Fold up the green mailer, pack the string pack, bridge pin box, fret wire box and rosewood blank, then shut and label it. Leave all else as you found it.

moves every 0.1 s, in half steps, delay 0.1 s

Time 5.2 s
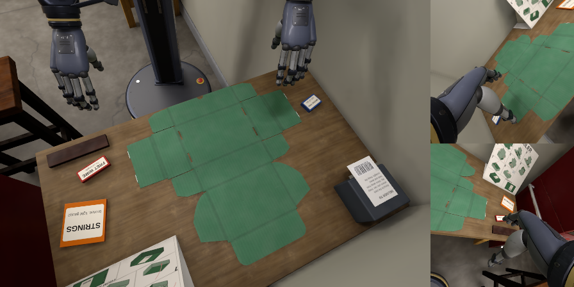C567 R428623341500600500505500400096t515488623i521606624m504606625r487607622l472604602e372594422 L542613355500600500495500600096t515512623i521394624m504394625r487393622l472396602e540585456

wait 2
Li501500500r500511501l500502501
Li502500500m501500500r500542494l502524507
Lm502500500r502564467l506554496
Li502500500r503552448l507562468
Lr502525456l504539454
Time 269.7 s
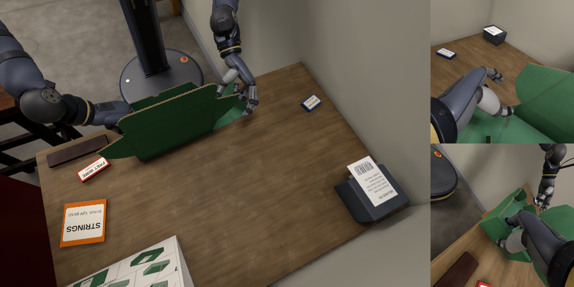C567 R441652325515597482576500565004t514536623i523557624m505553624r490543556l478542551e375570369 L514639338462559429409491541064t515491625i523412626m506411625r490459565l479461559e512604462

L494540512476574473500t500509499l500500501e589442492
L495538511477568474500
L496532508484554480500
L493524505488538486500t500504500i500496500m500496500
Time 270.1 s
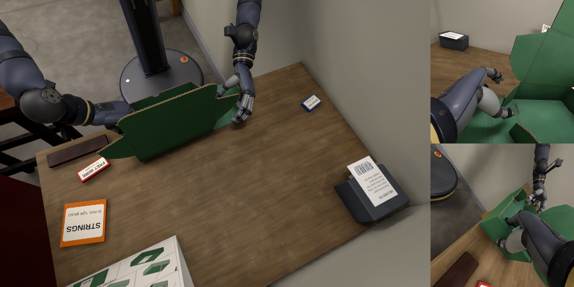C567 R441652325515597483576500565004t514536623i523557624m505553624r490543556l478542551e375569369 L511648341440558444442517580076t515498624i523408626m506408625r490460566l479461560e529594461

L486518497492522491500
L482516491495508496500
L477512484496502498500
L475510481496500498500
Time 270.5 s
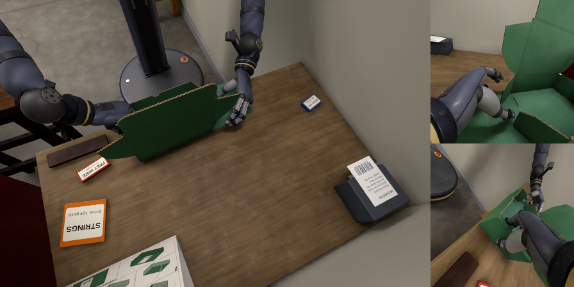C567 R441652325515597482576500565004t514536623i523557624m505553624r490543556l478542551e375569369 L508651341436558449454525586083t515502624i524404626m506404625r490460566l479461560e527591454

L472508480497500499500
L470506482497500499500
L469504483
L471504483497500499500t500502500i500498500m500498500
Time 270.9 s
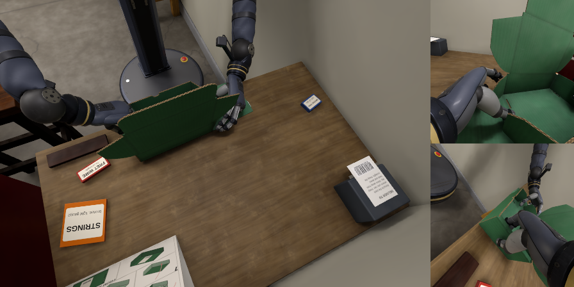C567 R441652325515597483576500565004t514536623i523557624m505553624r490543556l478542551e375569369 L501652337436557448455527585083t515502624i523404626m506404625r490460566l479461560e520592450

L479506488
L487508492496500498500t500502500
L494512495493500497500
L495514496492500498500t500501500
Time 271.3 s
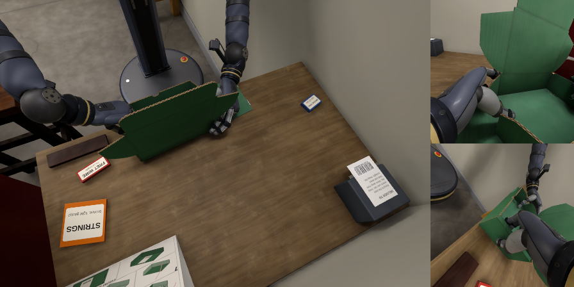C567 R441652325515597482576500565004t514536624i523557624m505553624r490543556l478542551e375569369 L498653335437556447455530584087t515504624i524402626m506402625r490460566l479461560e515593448

L498516497490500500500
L497518499491500497500
L496516501t494501500
Lt490501499
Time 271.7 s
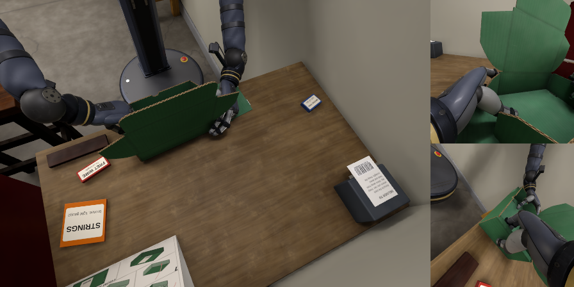C567 R441652325515597482576500565004t514536624i523557624m505553624r490543556l478542551e375569369 L497655335437553443456536582086t523503625i524402626m506402625r490460566l479461560e505591441

Rt501522491i498488495m500493497 Lt487502499
Lt485503499
Lt484503499
Rt500520492i498489496m500495498 L497512499498498497500t482503498
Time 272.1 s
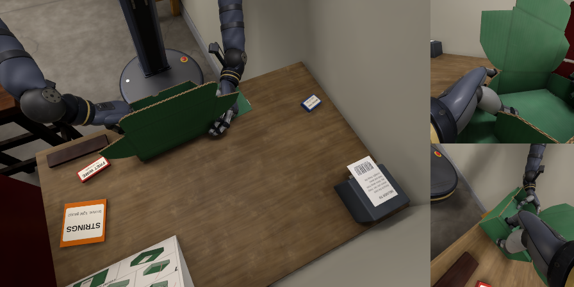C567 R441652325515597482576500565004t514536624i523557624m506554624r490543556l478542551e375570369 L497655335436553444456535583085t523503625i524402626m506402625r490460566l479461560e503591440

R500508500t500516494i499491497m500497499 Lt481503497
Rt499513495i499492497m500498499 Lt480503497
R499506498t499511497i499493498m500499500 Lt479503497
Rt499510497i499494498 Lt478502497
Rt499509497i499495498m500499500 Lt477502497
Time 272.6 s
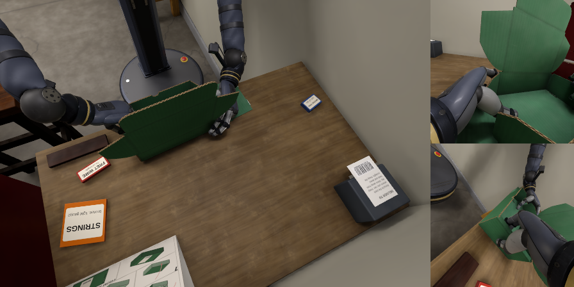C567 R441652325515597482576500565005t514536624i523557625m506554625r490543556l478542551e375569369 L497655335436552444456535583087t522504624i524402626m506402625r490460566l479461560e503590439

Rt500509497 Lt476502497
Rt500508498i499495498 Lt475501497
Rt500507498 Lt484498499
L499518506t492493500i500502500m500503500r500500499e504512512
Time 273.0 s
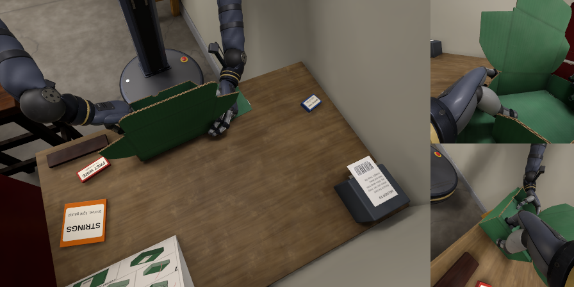C567 R441652325515597482576500565006t513535624i523558625m506555625r490543556l478542551e375570369 L497654334436552444455534583088t520505624i524402626m506402625r490460566l479461560e503590439

Ri500496499 L497518507t495488501i500504501m500505500r500500497l500500498e511516519
L497516507t494482501i500507501m500508500l501500497e508516519
L496512505t493483501i500508501m500508500r500500497
Lt493482500i500510501m500508500r500500497l501499497
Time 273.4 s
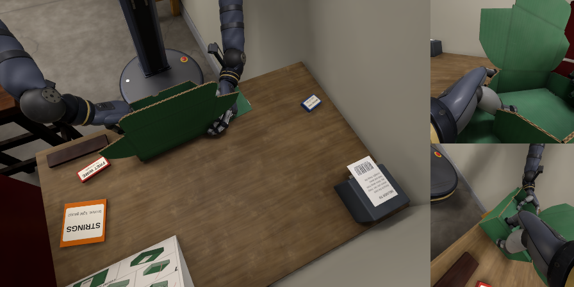C567 R441652325515597483576500565006t514535624i524558625m506555625r490543556l478542551e375570369 L497656335436553444456535583070t523492625i523406626m506408625r490460564l479461557e505592442

R499506498 L498508504t493493500i500506500m500504500
L498508504t494495498i500508499m500506499r500500497l500500498
L498508504t494499499i500508499m500505500l500500498
L499508506t494503500i500505500m500503500r499500500l501500500
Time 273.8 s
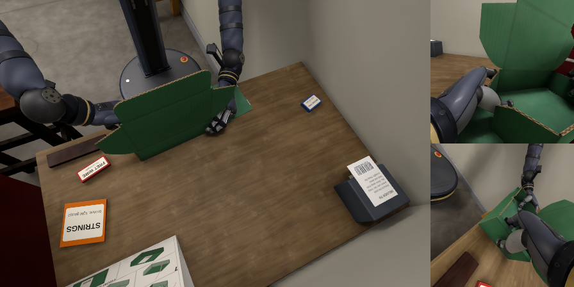C567 R441652325515597483576500565006t514535624i524558625m506555625r490543556l478542551e375569369 L496656336437553443456536582050t521480624i523413626m506416625r490460560l479460555e505593443

Lt494511500i500499500m500497500r499500503l500500503
L501508504t494516500i500497500m500493500r500500504l500501504
L499508503t494517500i500497500
Rt501507498 Lt493519500r500500502l500500502
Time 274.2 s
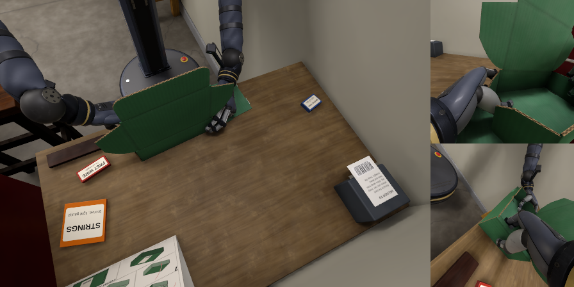C567 R441652325515597483576500565006t514535624i524558625m506555625r490543556l478542551e375569369 L496656336437552442456537582053t521482624i523413626m506413625r490460563l479461557e506594444

Lt492520499r500500502l500500502
Lt490522499r500500502
Lt489523498
Lt488523497
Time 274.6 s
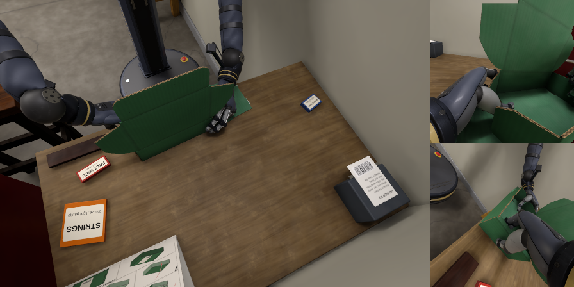C567 R441652325515597483576500565006t514535624i524558625m506555625r490543556l478542551e375569369 L496656336437552442455537582060t521487625i523411626m506411625r490460566l478461559e506594444

L499516506t487523496
Lt486523496
L498520508t485523496
L498522508t484523496
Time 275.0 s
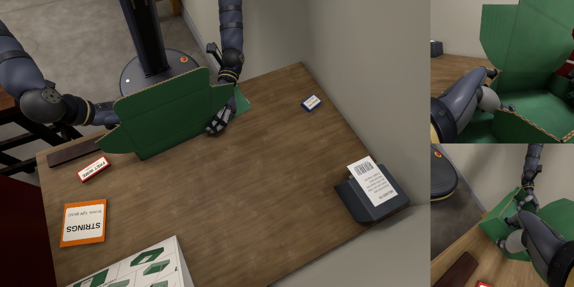C567 R441652325515597483576500565006t514535624i524558625m506555625r490543556l478542551e375569369 L496655336437552442455536582065t520491624i523411626m506411625r490460566l478461559e506594444

L498524508t482522495
hold
Lt480521494
Lt479519494
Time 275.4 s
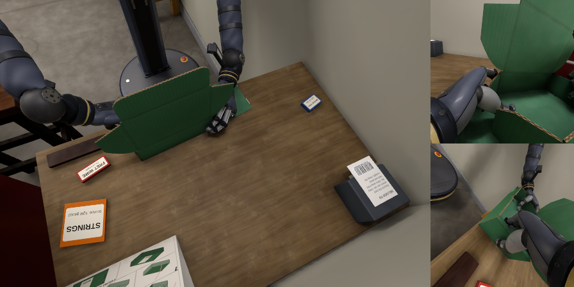C567 R441652325515597483576500565006t514535624i524558625m506555625r490543556l478542551e375570369 L496656336436551442455536582065t521491624i523411626m506411625r490460566l478461559e503592441

Lt478517495
Lt478514495
R500508500 Lt478513495
R500514500 Lt477513495
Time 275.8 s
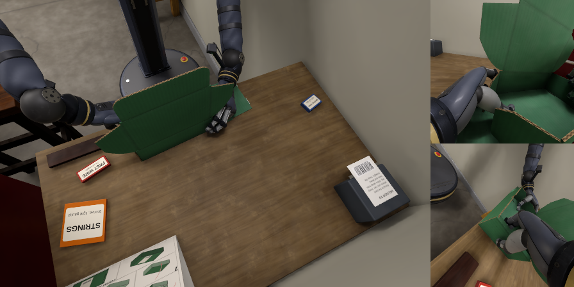C567 R441652325515597483576500565006t514535624i524558625m506555625r490543556l478542551e375570369 L496656336436551443455536582064t520491623i523411626m506411625r490460566l478461559e503592441

R499520498 Lt476513496
R499524498 Lt476513496
R499526498
R497528499
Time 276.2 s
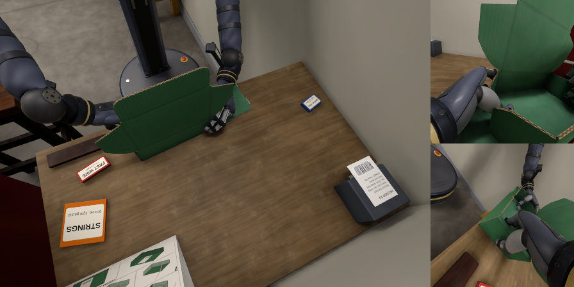C567 R441652325516597482576500565006t514534624i524557625m506554625r490543555l478542551e376570370 L495655336436551442455536582063t518489622i523411626m506411625r490460566l478461560e503592441

R497530499t501509497i499498499m500498498
R497530499504500502500t501509498 Lr499500501
R496530498 Li501500499
R494532499
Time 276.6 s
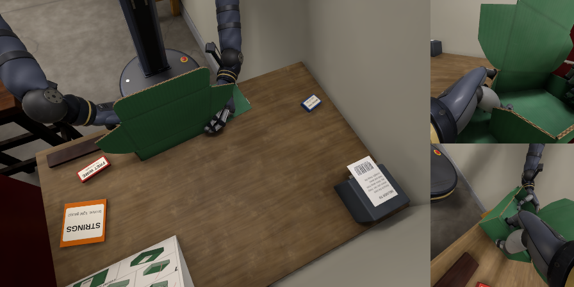C567 R442653325516597482576500565007t515533624i523556624m506553624r490543554l478542551e377571370 L495655336436551442455536582063t518489622i523411626m506411625r490460566l478461560e503592441

R494532499
hold
R494534499
Li500500501r501500500
hold
Li500501501r501500499
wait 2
R494528499t501512497i500498500m500498500 L508522504i500502500
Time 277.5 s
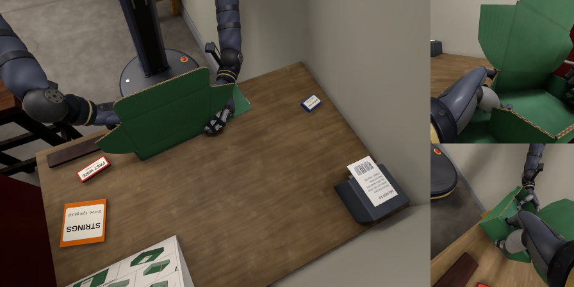C567 R442653325516597481576500565007t515533625i523556624m506553624r490543553l478542551e377571370 L495655336436551442455536581064t517489622i524410626m506411625r491460566l479461560e502592441

R494520499t501517494i499495498m500496498r500500503 Lt492507501i500501500m500502500
Rt501518494m500495498 Lt497500503i499503500m500504500r499500498l500499498
R496518498t502519494i499494498m499494498r500500502 L507520507t497497502i499503500m500505500r499500497l501500497
R496518498506498501500m499495498 L502514506t494499501i500503500m500502500l501499497
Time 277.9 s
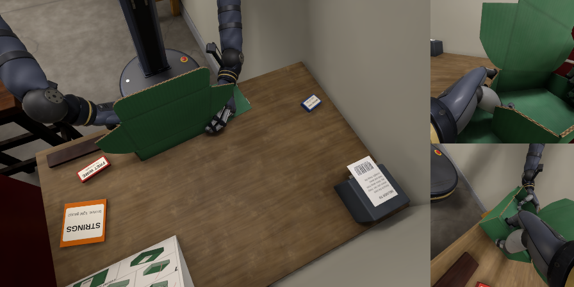C567 R442653325515597481576500565005t515534624i523556624m507552624r490543554l478542551e376571370 L496656336437552443455536582059t522487624i524412626m506414625r490460565l478461559e504593443

R498518497506496501500 L499512506501496497500i500503500m500503500r500500497l501499498
R498520497504496502500 L498512508501494497500i500504500m500503500r500500497l500500498
R498520497504496502500 L497512509501494497500t493504500m500502500r500499498l500500498
R498518497504494502500 L498512511501492497500t493505500l500500499
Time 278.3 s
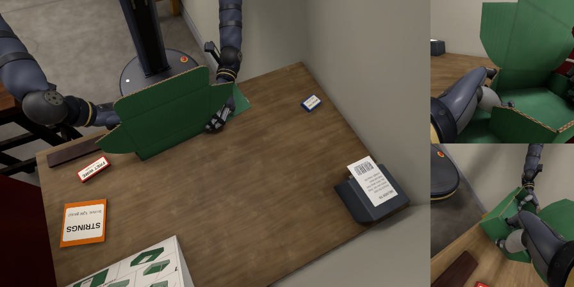C567 R442653325516597482574500567005t516534625i523556624m506552624r490543554l478542551e377571370 L495656338438552441453536581054t522484624i523412625m506417625r490460561l479460555e509597448

R499518496503492501500 L496512512501492497500t493506500i500503500r500499501l500500501
R501518494504490499500 L496512515501490497500r500500502
R501518494506490501500 L495512518501490497500l501500502
R501520494504490502500 L494512519501490497500m500499500r500500502
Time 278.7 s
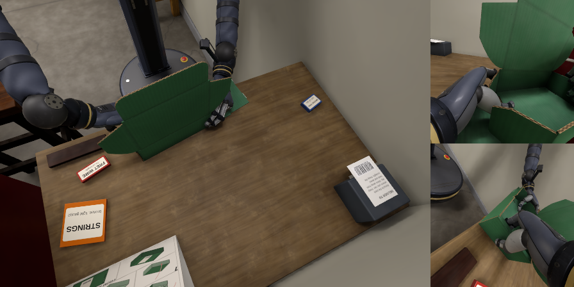C567 R441653324518597483569500572005t516534625i523556624m506552624r490543554l478542551e380571370 L494656340442553437448536578055t522484624i523412625m506417625r490459562l478460556e510601455

R501520494504490502500 L498512518501488497500t493506500i501502500l501500501
R502520496504492502500 L501512512l500501501
R501520497 Lr500501501
hold
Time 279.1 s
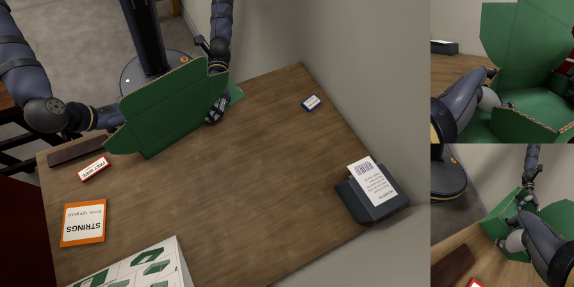C567 R442653324518597484564500576005t516534625i523556624m506552624r490543554l478542551e385571370 L494656343447553434444536574055t523485624i524413625m506416625r490459564l479461557e508607463

Ll500500501
L503510501504498499500t492506500
L506498498516496506500t492507500i500501500m500499500r500500501
L508488497529496514500m500498500l501500501
L509484496530496511500t495511500i500495500m500492500r500500502
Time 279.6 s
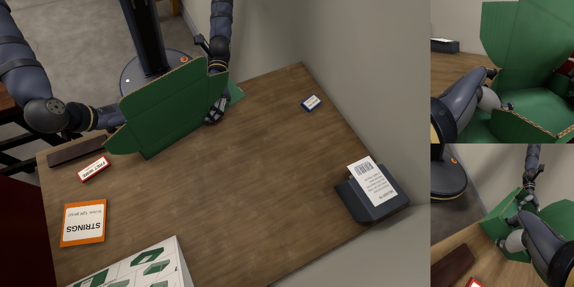C567 R442653324519597484564500577005t516534625i523556624m506552624r490543554l478542551e385571370 L494656344446555436442531575057t520487624i524413625m506416625r490460564l478461558e509607464

L512486496523496506500
L519492506517496500500
L526494516513498498500i500499500m500499500
L532498522511500498500
